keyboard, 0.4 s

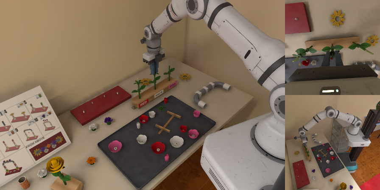R 24 672 1014, 0 100 1, 76 -1 66, 15. Base. Camera 1553, -4 63 77, 100 6 0

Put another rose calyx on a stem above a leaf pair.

> z11
